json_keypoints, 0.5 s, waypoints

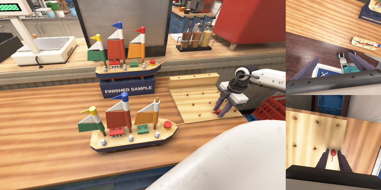R 259 -625 18, 0 0 -100, -92 40 0, 36. L 433 270 516, 0 0 -100, 0 -100 0, 128. Base. Head -32 44. Camera 139 -44 546, 61 -38 -69, -53 -85 0
{"right": {"points": [259.4, -625.4, 137.6, 284.7, -636.4, 17.5, 233.3, -613.9, 17.7]}, "left": {"points": [433.5, 270.2, 636.3, 433.6, 196.1, 516.4, 433.3, 344.1, 516.2]}, "base": [0.0, 0.0, 0.000], "head": [-0.563, 0.768]}

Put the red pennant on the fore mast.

{"right": {"points": [260.4, -625.1, 138.4, 268.7, -629.4, 18.3, 250.2, -621.5, 18.5]}, "left": {"points": [432.8, 270.1, 636.5, 432.8, 196.0, 516.5, 432.6, 344.0, 516.4]}, "head": [-0.560, 0.766]}
